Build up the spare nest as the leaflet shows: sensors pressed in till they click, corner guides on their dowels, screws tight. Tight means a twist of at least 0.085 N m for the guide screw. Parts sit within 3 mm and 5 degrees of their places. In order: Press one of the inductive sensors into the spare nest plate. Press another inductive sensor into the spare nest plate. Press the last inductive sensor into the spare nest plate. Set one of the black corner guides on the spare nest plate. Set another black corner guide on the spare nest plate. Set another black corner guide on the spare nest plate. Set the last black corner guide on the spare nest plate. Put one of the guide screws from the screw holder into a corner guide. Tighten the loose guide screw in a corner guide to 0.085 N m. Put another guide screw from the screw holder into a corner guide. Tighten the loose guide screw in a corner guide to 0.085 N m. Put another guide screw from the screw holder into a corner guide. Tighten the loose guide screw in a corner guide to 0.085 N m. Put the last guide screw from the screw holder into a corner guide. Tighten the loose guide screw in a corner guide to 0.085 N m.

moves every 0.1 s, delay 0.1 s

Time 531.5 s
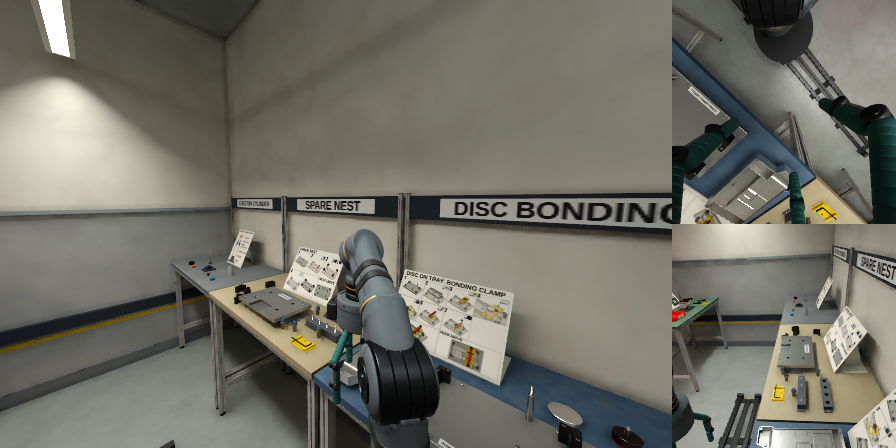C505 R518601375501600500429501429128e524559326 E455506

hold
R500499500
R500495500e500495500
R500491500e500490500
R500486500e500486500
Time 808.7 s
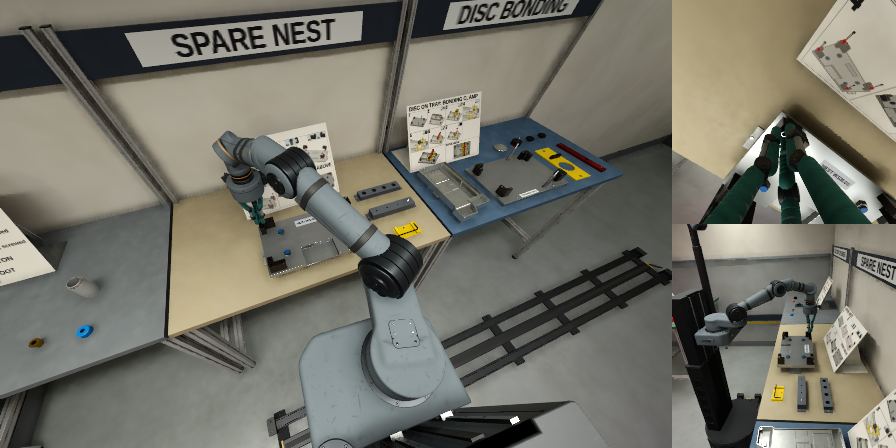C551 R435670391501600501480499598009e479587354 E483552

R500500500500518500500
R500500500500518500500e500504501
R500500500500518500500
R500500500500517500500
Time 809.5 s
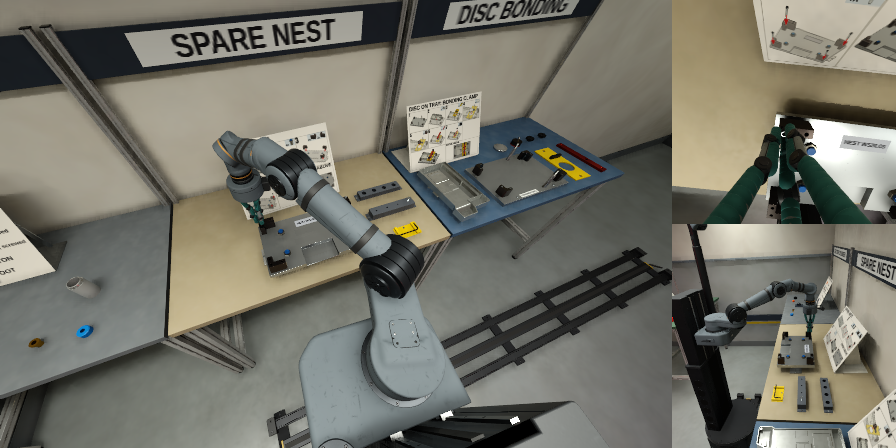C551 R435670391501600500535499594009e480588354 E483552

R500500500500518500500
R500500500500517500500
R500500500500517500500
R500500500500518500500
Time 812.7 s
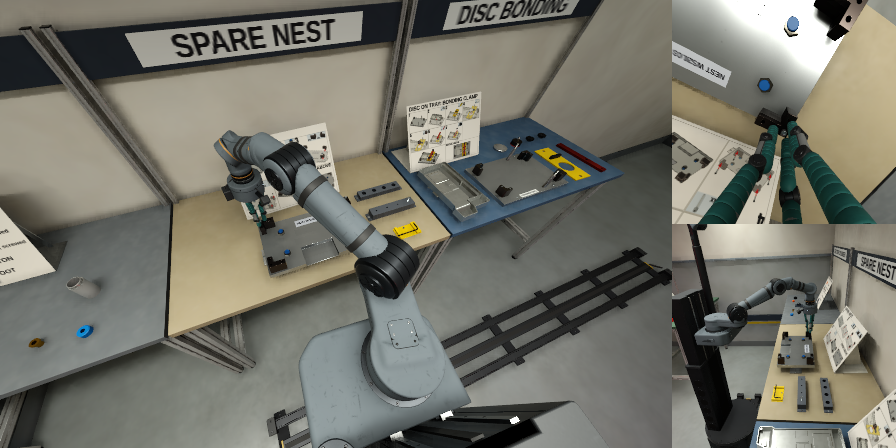C551 R435670391499600500514500401019e479584354 E483552

R500500500501445499500
R500500500500445500500
R500500500500446500500
R500500501500450500500e501503500
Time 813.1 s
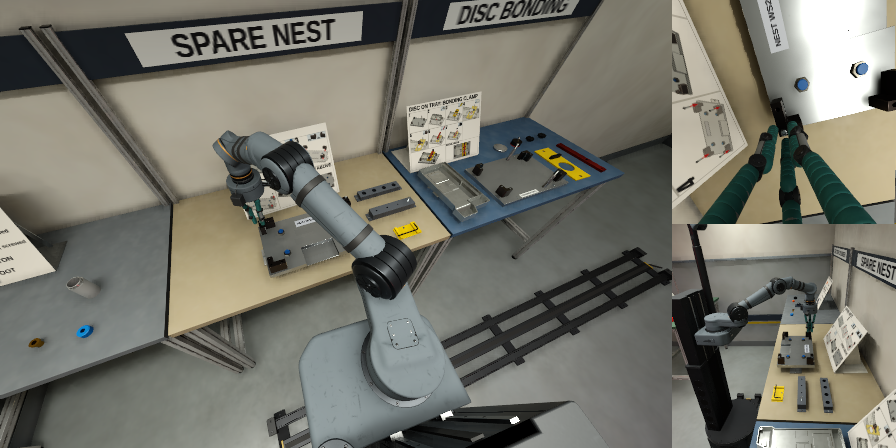C551 R435670391500600500582500443019e478583353 E483552

R500500500500469500500
R500500500500489500500
hold
R500500500
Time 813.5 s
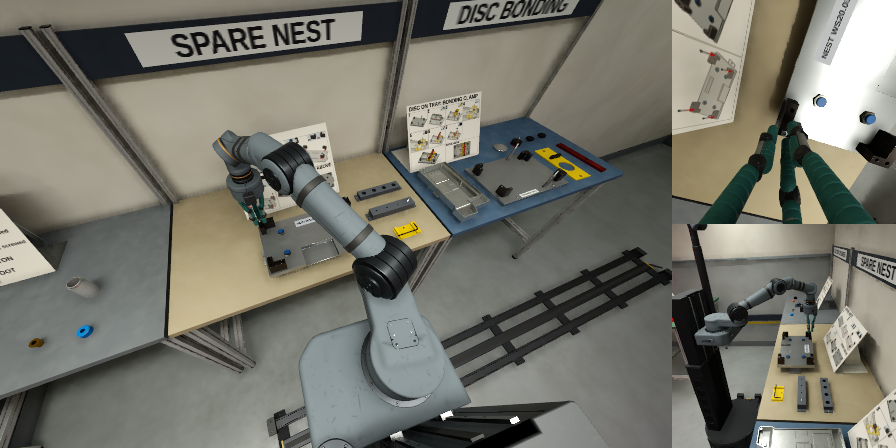C551 R435670391500600500599500488019e478584353 E483552

R500500500500501500481
R500500500500505500500
R500500500500512500500
R500500500500529500500
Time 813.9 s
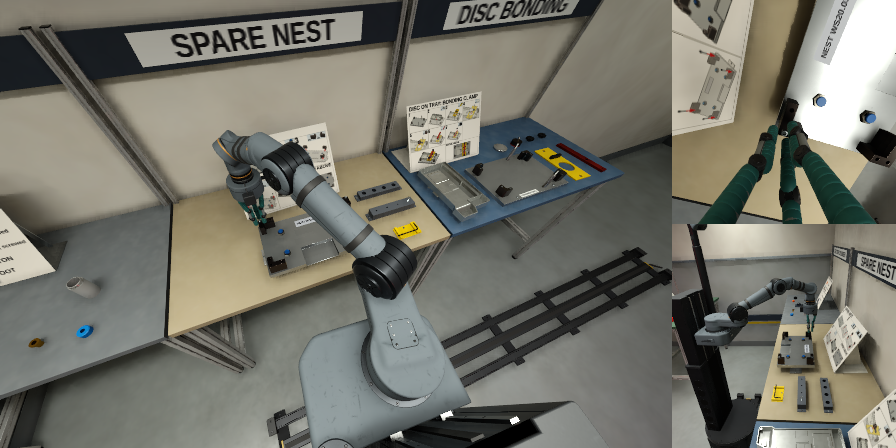C551 R435670391500600500599500485019e478584353 E483552

R500500500500545500500
R501500500500552500500
R500500500500554500500
R500500500500554500500
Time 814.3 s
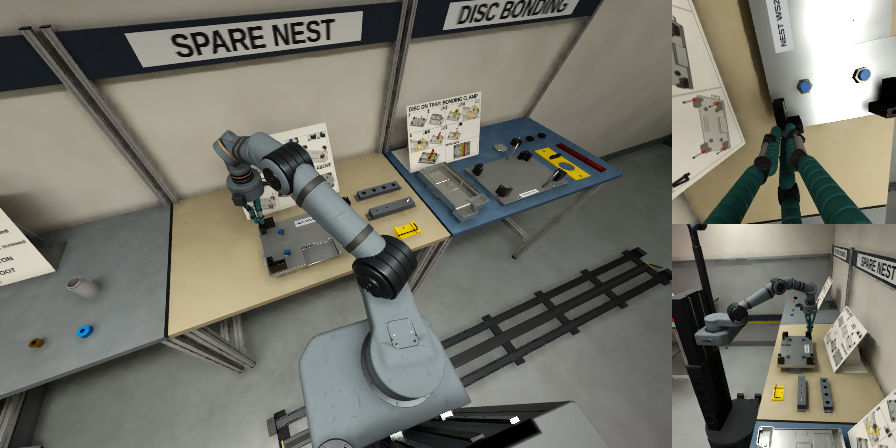C551 R435670391500600500574500432009e478584353 E483552

R500500500500554500500e502503500
R500500500500554500500
R500500500500554500500
R500500500500555501500
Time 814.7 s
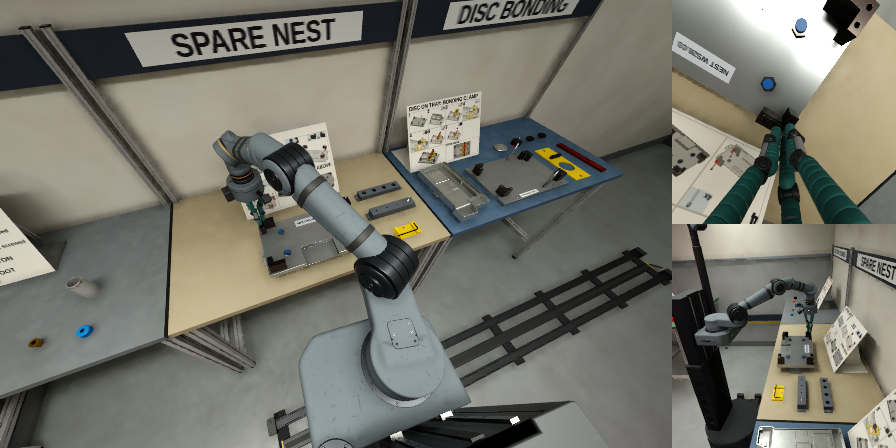C551 R435670391500600501500501400009e479584353 E483552

R500500500500555501500
R500500500500554500500
R500500500500554500500e500504501
R500500500500554500500
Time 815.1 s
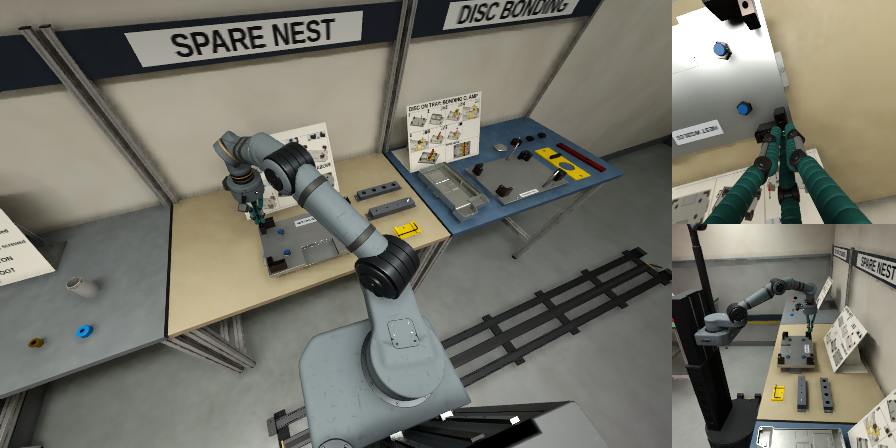C551 R435670391500600501434500425009e479584353 E483552

R500500500500554501500
R500500500500554501500
R500500500500554500500
R500500500500554500500
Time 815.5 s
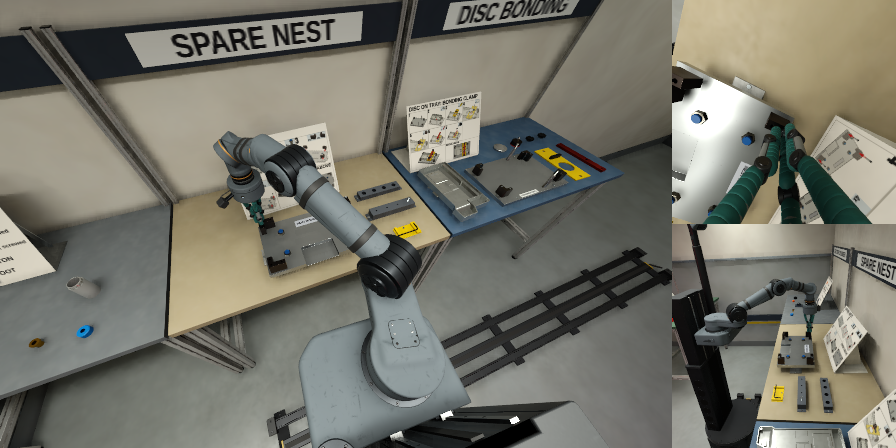C551 R435671391500600501400500508009e480585353 E483552

R500500500500555500500e501504500
R500500500500554500500
R500500500500551500500
R500500500500539500500
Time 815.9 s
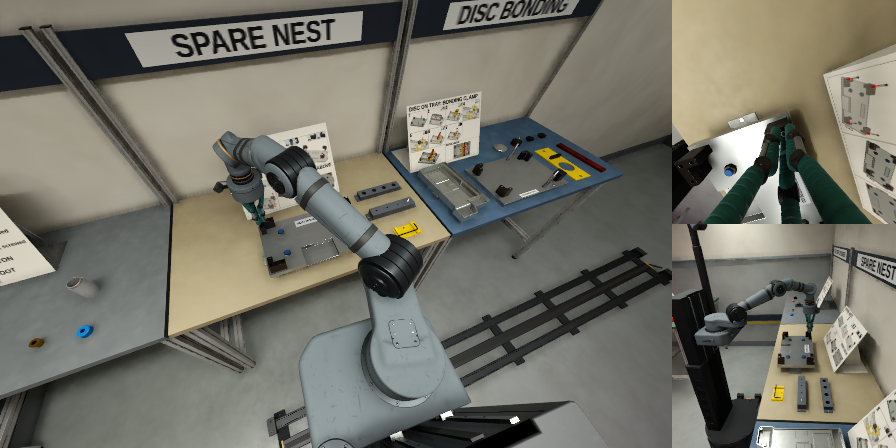C551 R435671391500600501438499579009e480586353 E483552

R500500500500526500500
R500500500500519500500
R500500500500518500500
R500500500500518500500
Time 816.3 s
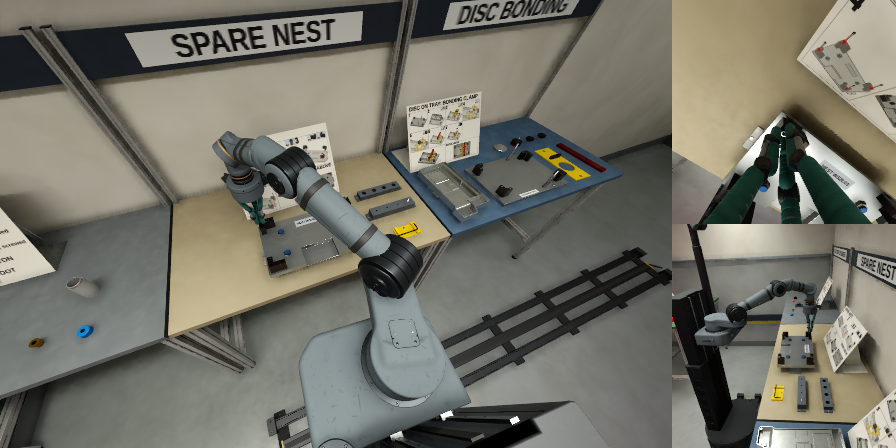C551 R435671391501600501480499598009e480587353 E483552

R500500500500517500500
R500500500500517500500
R500500500500518500500e500504501
R500500500500518500500
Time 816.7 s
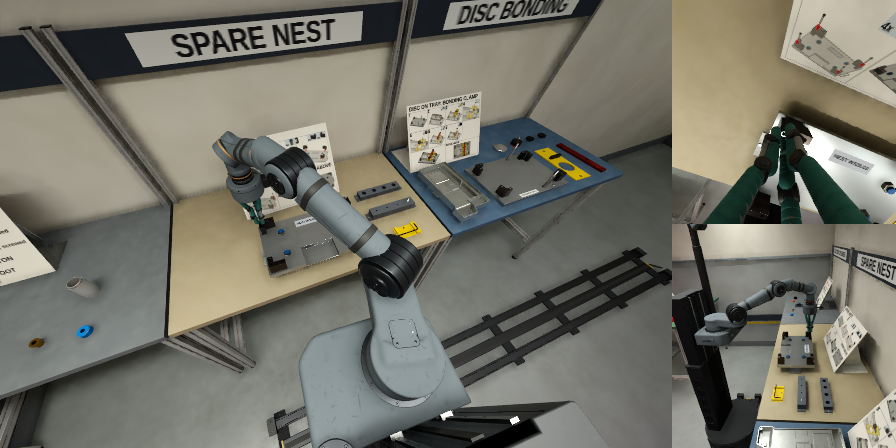C551 R435671391501600501503499600009e479587353 E483552

R500500500500518500500
R500500500500518500500
R500500500500520500500
R500500500500533500500
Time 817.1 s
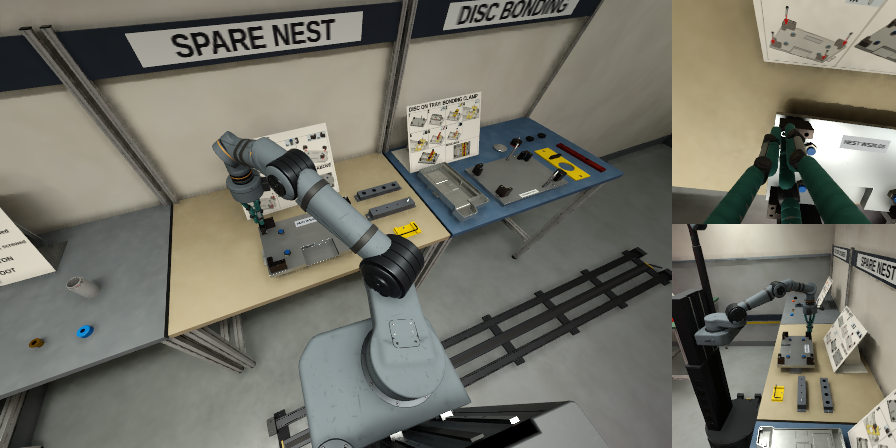C551 R435671391501600501534499594009e480588354 E483552

R500500500500543500500
R500500500500530500500
hold
hold
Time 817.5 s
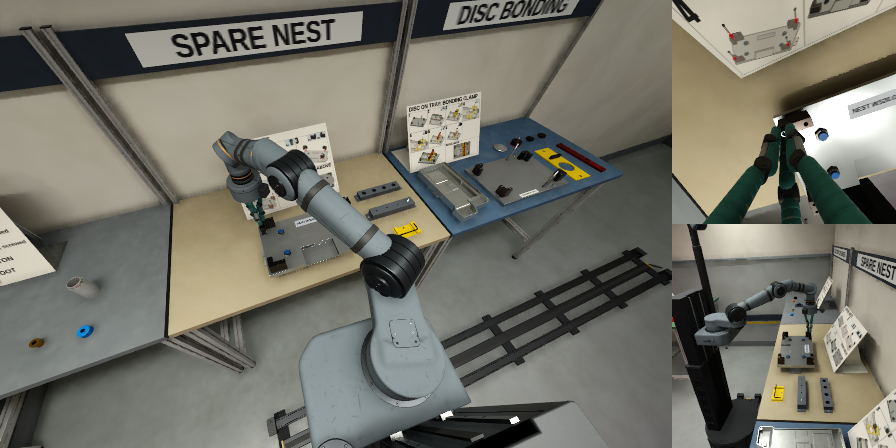C551 R435671391501600500573499569009e480589354 E483552

hold
R500500500500496500514
R500500500500488500510
R500500500500471500500
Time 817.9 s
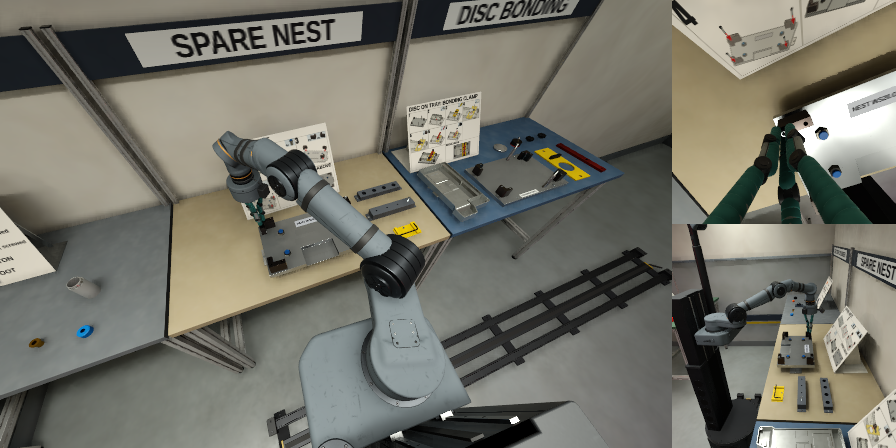C551 R435671391501600500574499568010e480589354 E483552

R500499500500455500500e501499499
R500499500500447500500
R500500500500446500500
R499500500500446500500
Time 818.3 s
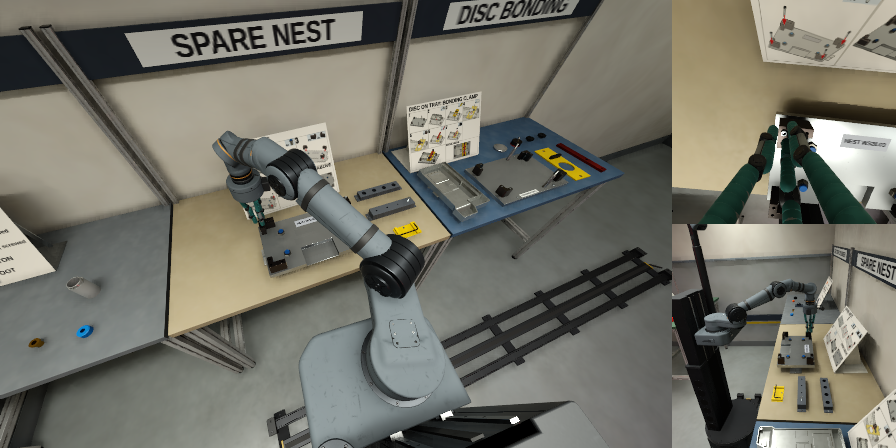C551 R435670391501600501522499597019e480588354 E483552

R500501500500445500500
R500500500500445500500
R500499500500446500500
R500499500500446500500e501500500
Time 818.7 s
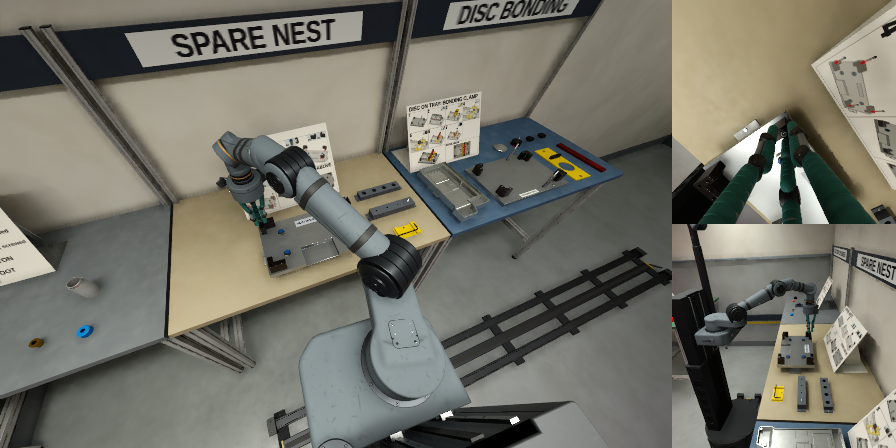C551 R436671391501600501452499588019e479586353 E483552

R500500500500446500500
R501501501500446500500
R500500500500446500500
R500500500500446500500
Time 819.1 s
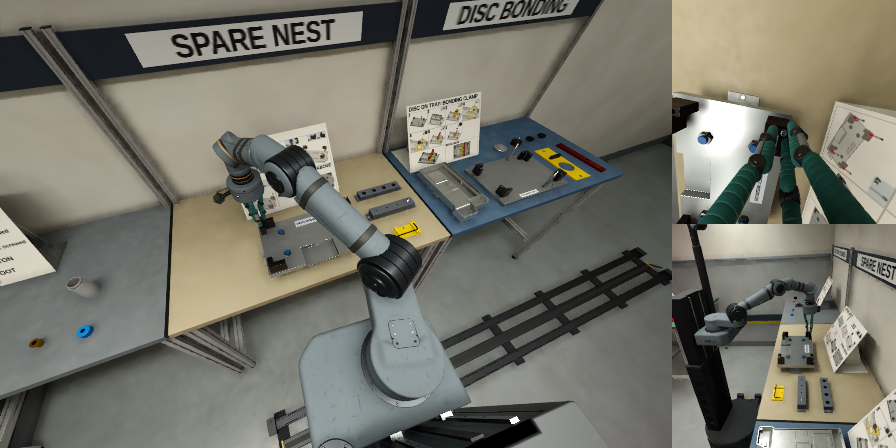C551 R435671391500600501401500515019e479585353 E483552

R500500500500446500500
R500500500500446500500
R499500500500445500500
R500500500500445500500e499503502
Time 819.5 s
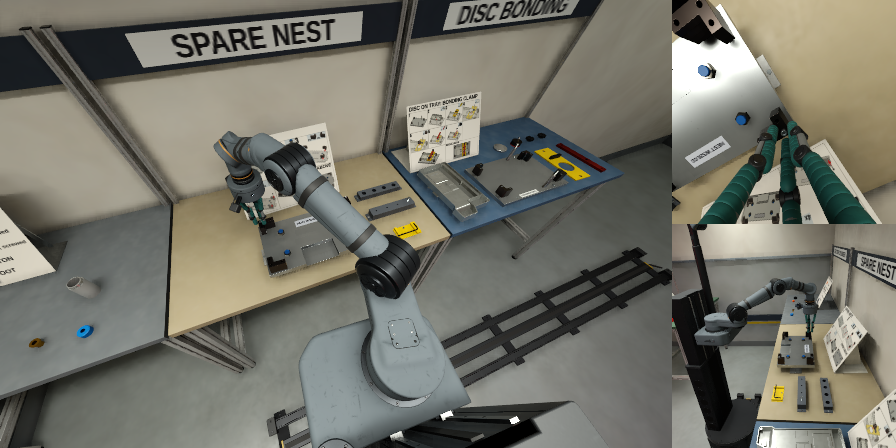C551 R435671391500600501422500437019e479584353 E483552

R500500500500446499500
R501500500500446500500
R500500499500446500500
R500500500500446500500
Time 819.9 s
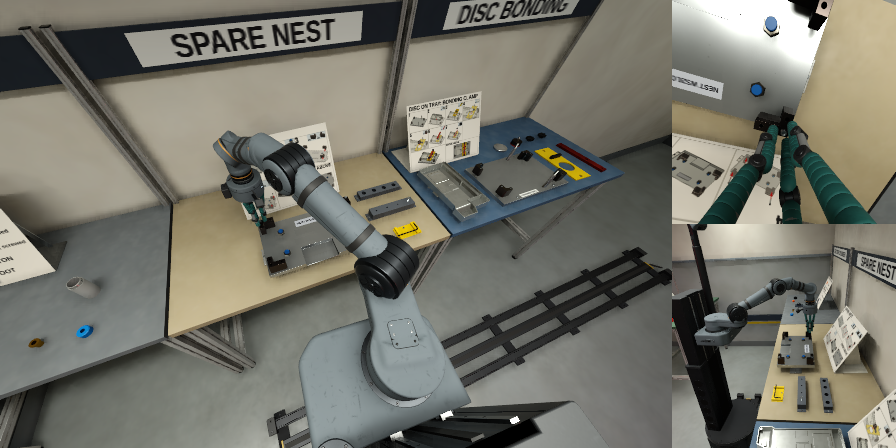C551 R435670391500600500494500400019e479584353 E483552

R500500500500446499500
R500500500500446499500
R500500500500446500500
R500500500500445500500
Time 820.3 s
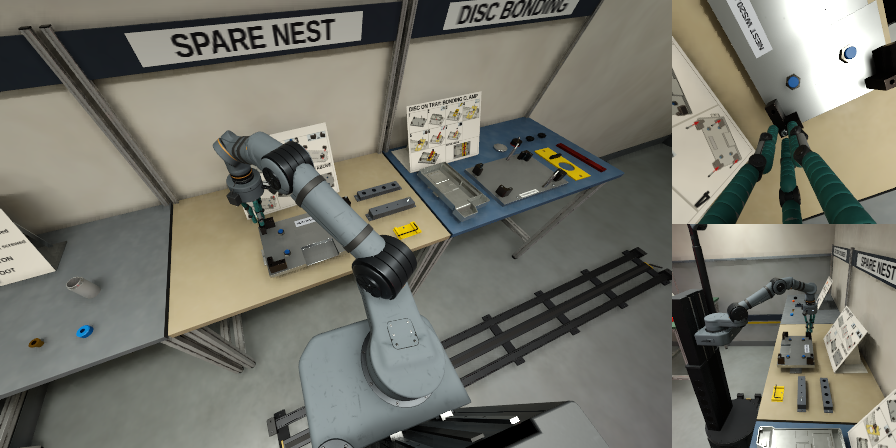C551 R435670391500600500569500427019e478583353 E483552

R500500500500449500500e500502500
R500500500500469500500
R500500500500489500500
hold
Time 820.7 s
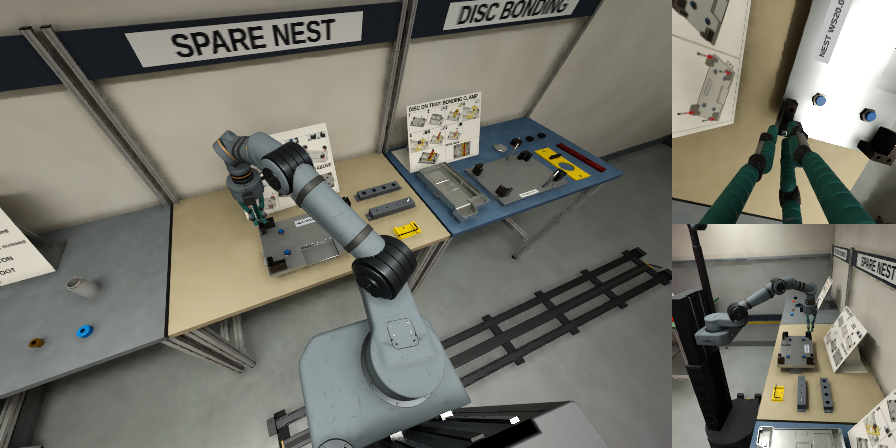C551 R435670391500600500599500485019e478584353 E483552

R500500500
R500500500500502500481
R500500500500505500500
R500500500500512500500
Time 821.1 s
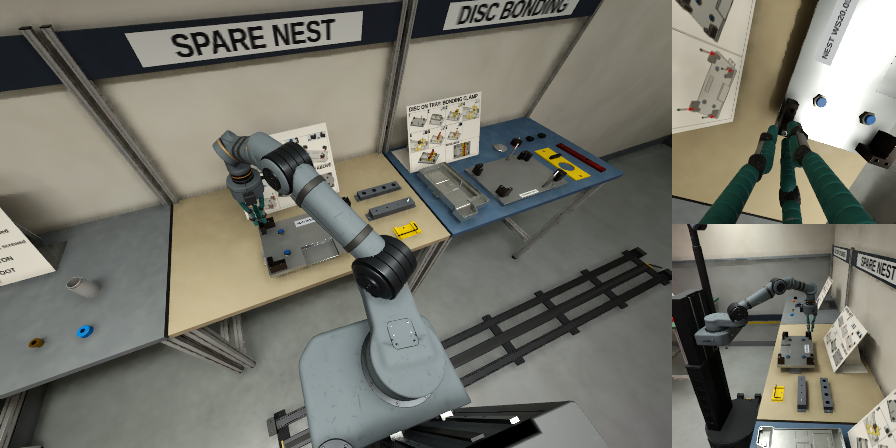C551 R435670391501600500599499489019e478584353 E483552

R500500500500530500500
R500500500500548500500
R500500500500556500500
R500500500500557500500e502502500
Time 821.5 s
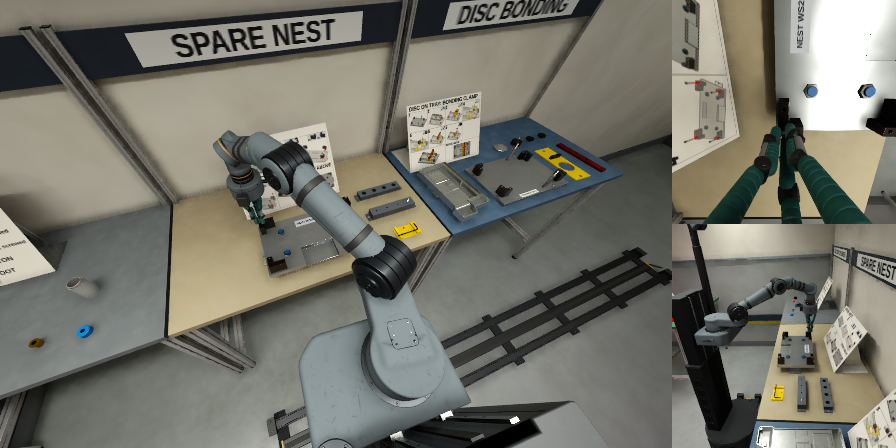C551 R435670391500600500585500447009e478583353 E483552

R500500500500557500500
R500500500500557500500
R500500500500558500500
R500500500500557500500
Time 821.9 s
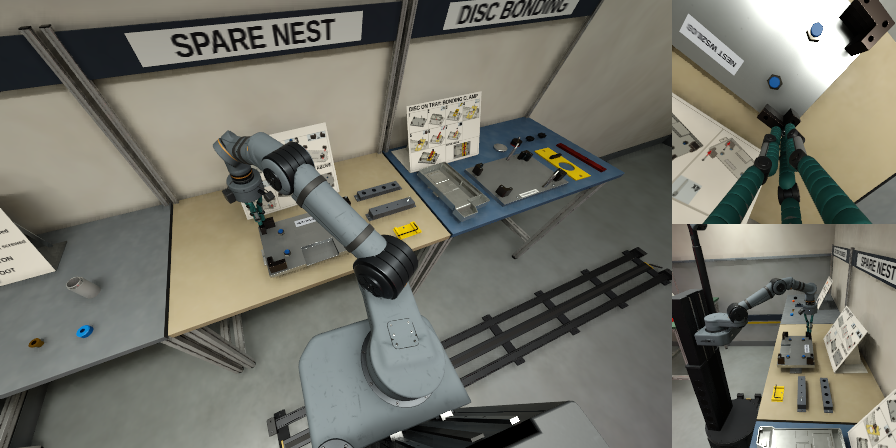C551 R435670391500600500515500401009e479584353 E483552

R500500500500557500500e502503500
R500500500500557500500
R500500500500557501500
R500500500500558501500
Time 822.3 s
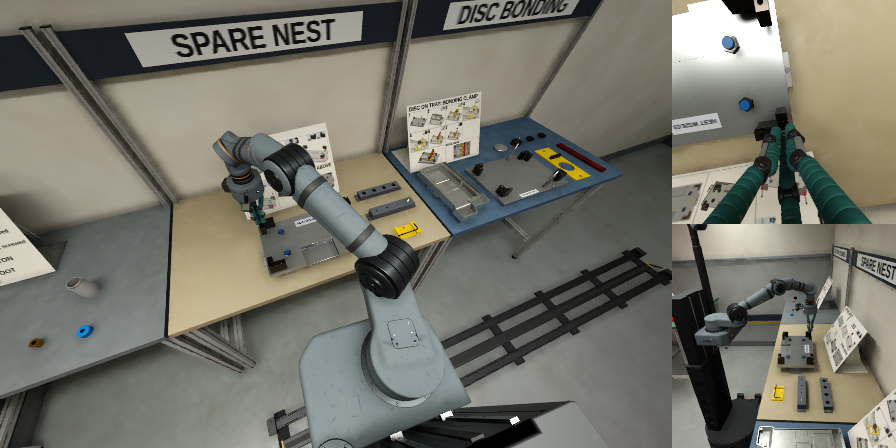C551 R435670391500600501434501425009e479584353 E483552

R500500500500558500500
R500500500500557500500e501504500
R500500500500557500500
R500500500500553500500
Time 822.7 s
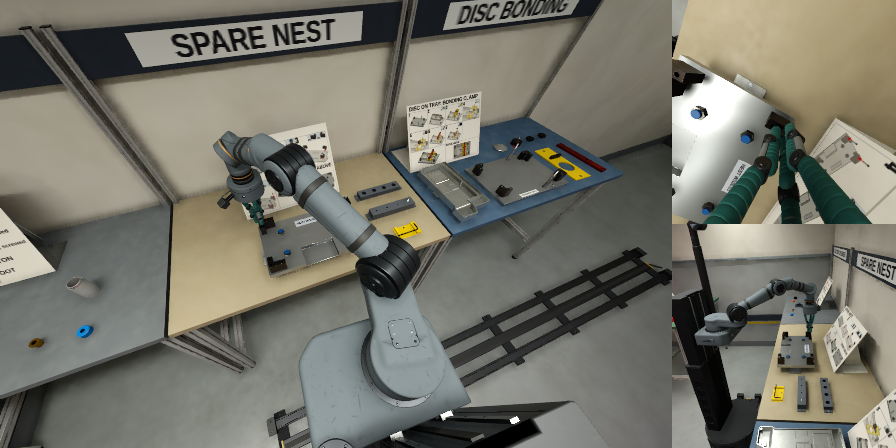C551 R435670391500600501400500492009e480585353 E483552

R500500500500533500500
R500500500500512500500
hold
hold
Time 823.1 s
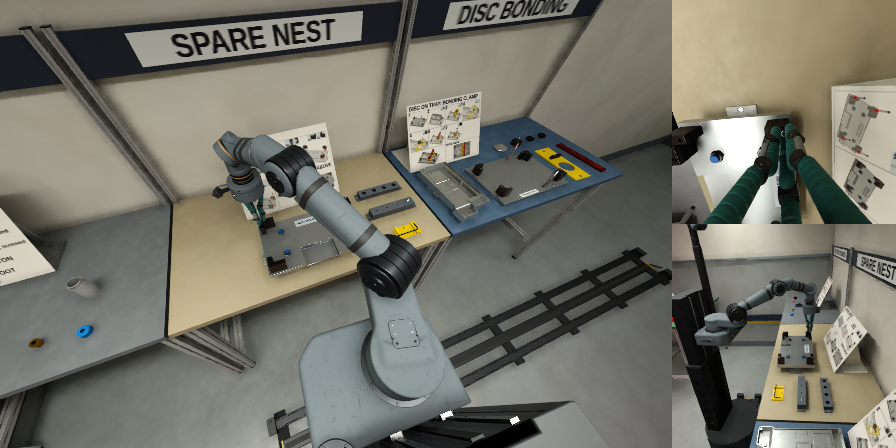C551 R435670391500600501414500552009e479585353 E483552

R500500500500520500500
R500500500500541500500
R500500500500548500500
R500500500500548500500e502505500
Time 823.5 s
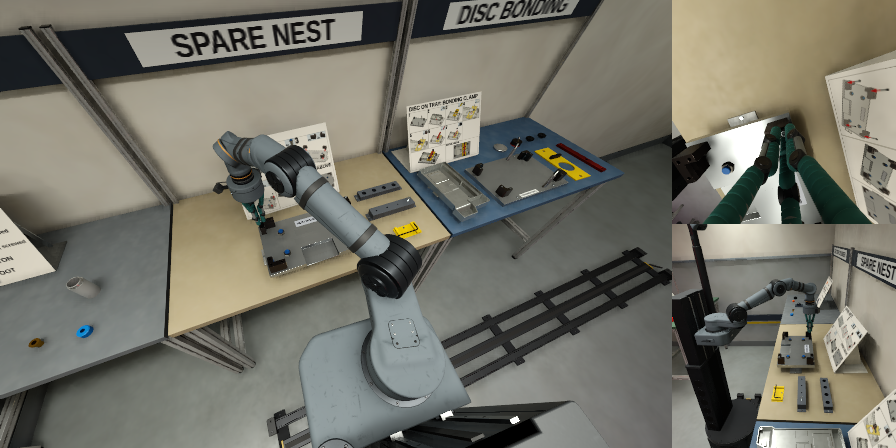C551 R435670391500600501434500575009e479586353 E483552

R500500500500548500500
R500500500500549500500
R500500500500549500500
R500500500500549500500
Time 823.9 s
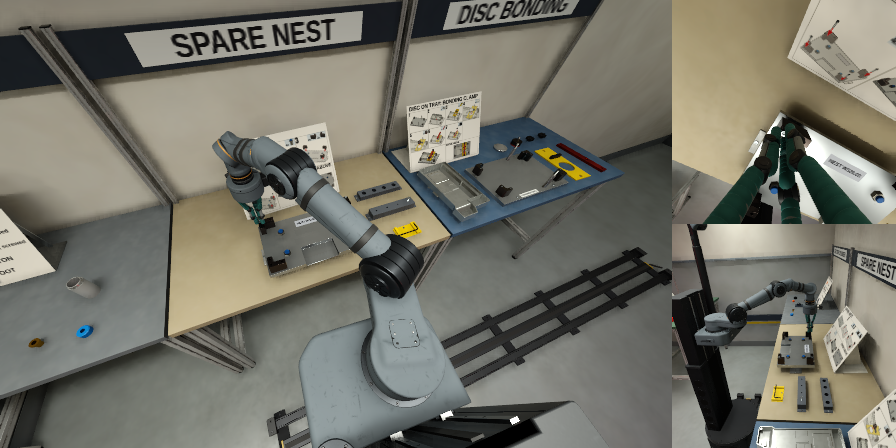C551 R435670391501600501502499600009e480587353 E483552

R500500500500548500500
R500500500500545500500
R500500500500529500500
R500500500500489500500
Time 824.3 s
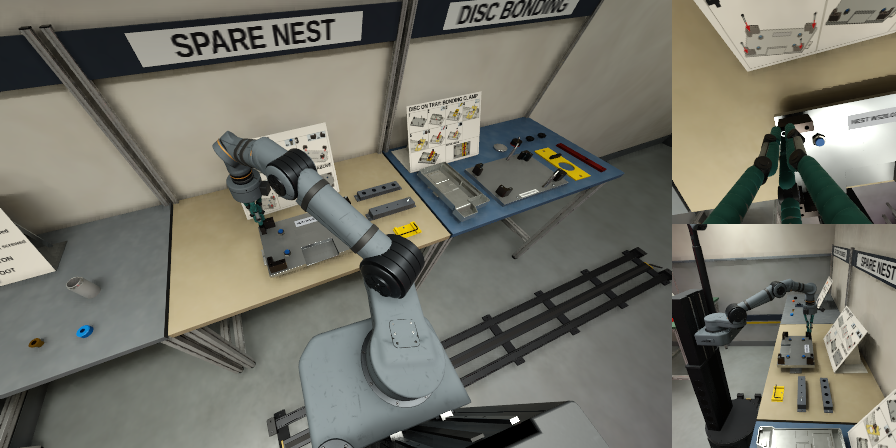C551 R435671391501600501561499580009e480588354 E483552

hold
hold
hold
hold
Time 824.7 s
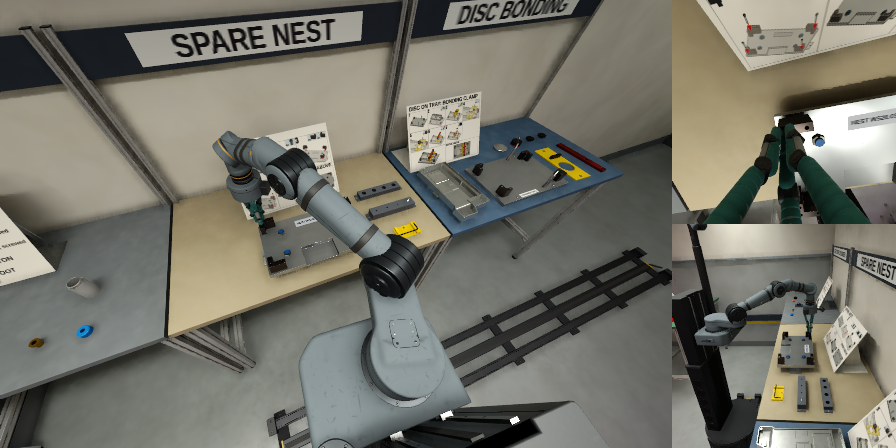C551 R435670391500600501560499580008e480587354 E483552

R500500500500500500516
hold
hold
R500501500
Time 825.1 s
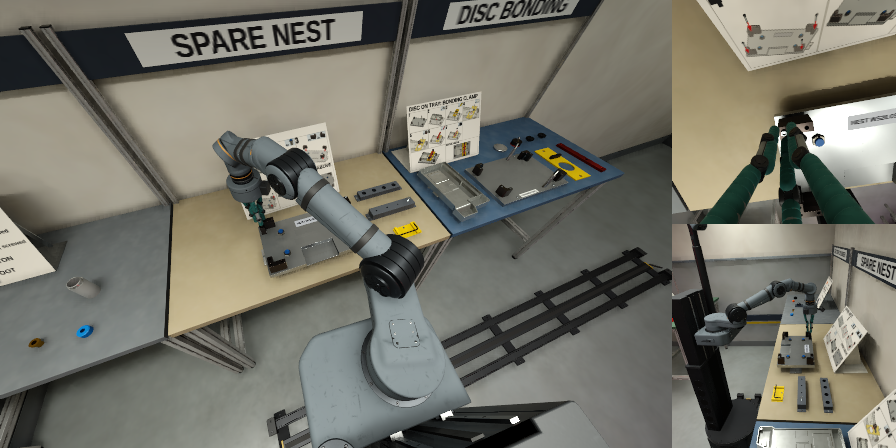C551 R435670391500600501560499580019e480587354 E483552

hold
hold
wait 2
R500493500
R501485500500499500500
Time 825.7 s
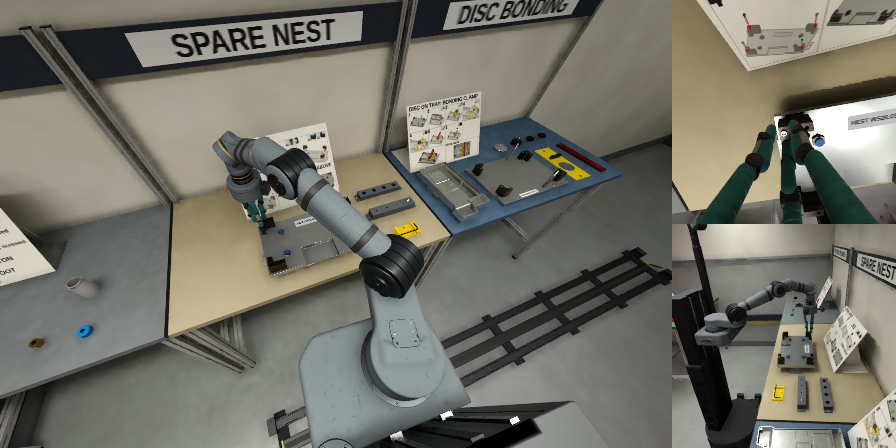C551 R435670391500600501560499580024e480587354 E483552

R507483502500496500500
R516485505500492500500
R531491509500485500500
R544497512500478500500
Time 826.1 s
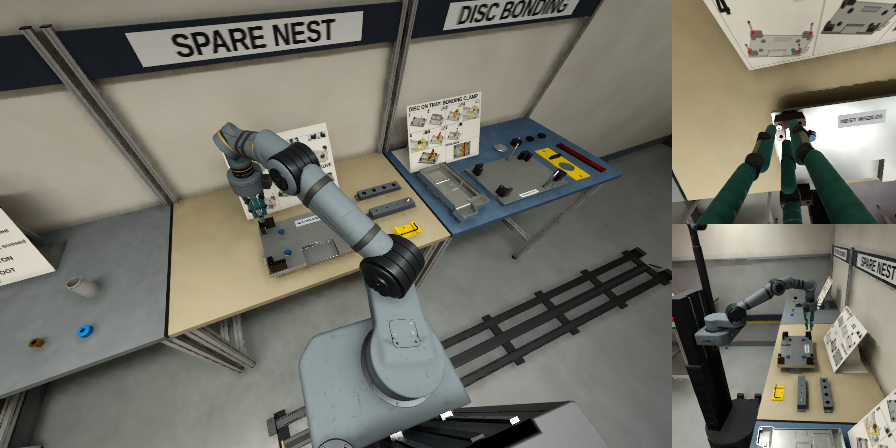C551 R439664392500600501554499584024e483583354 E483552

R555499515500473500500
R560499516500470500500
R563499517499469500500
R562500517499468500500e544491506
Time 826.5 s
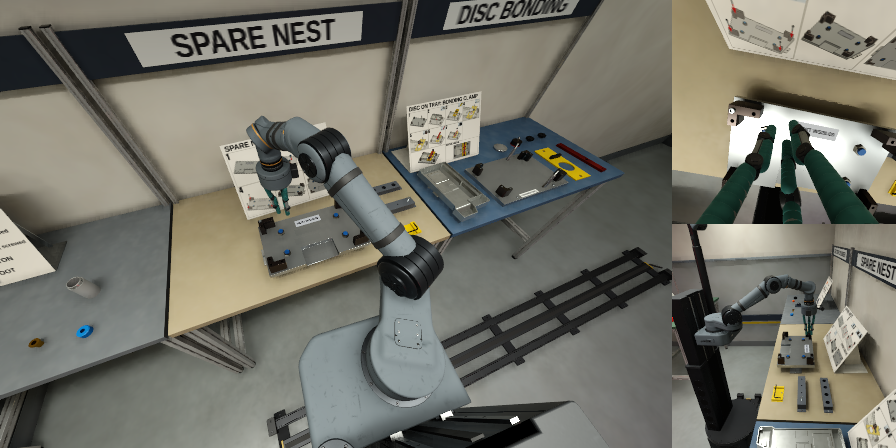C551 R461663398500600502518498598024e500576355 E483552

R562500518500468499500e543495504
R563500517500468499500e540494505
R563500517500468500500
R563500518499468500500
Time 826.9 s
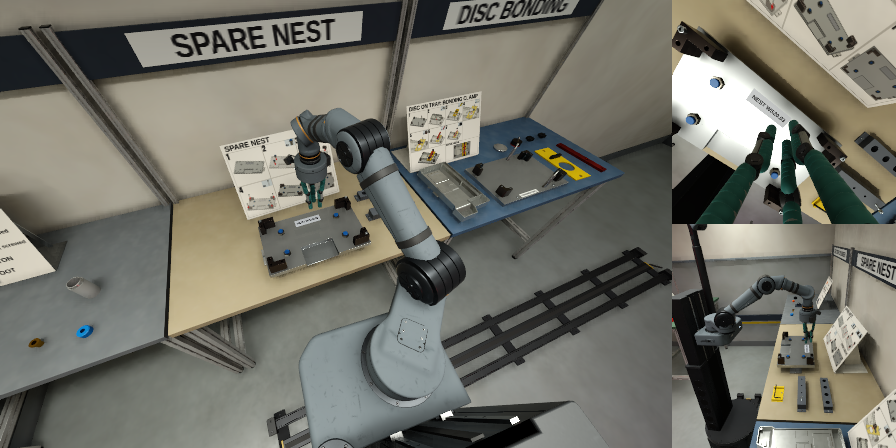C551 R489663406500600501470499595024e519572357 E483552

R563500518500469499500
R562500517500469499500
R562499517500468500500
R563499518500468500500
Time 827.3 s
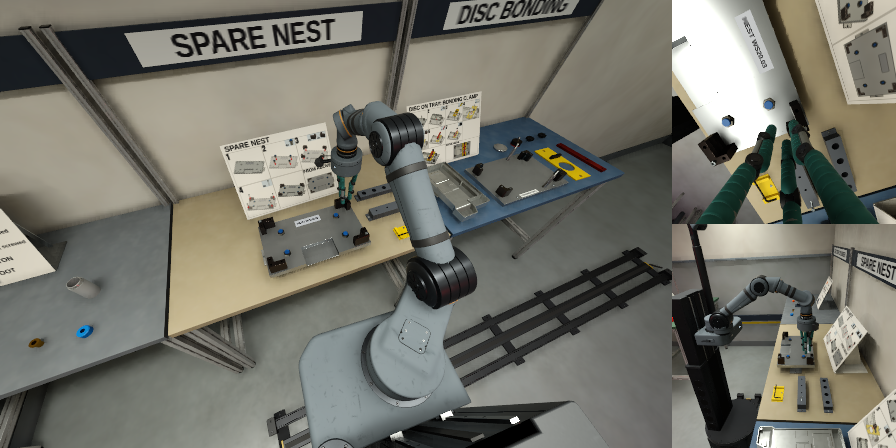C551 R513663412500600501434499575024e536570360 E483552

R563500518500468499500
R562500518500468499500
R562500517500468499500e533514508
R563502517501468500500
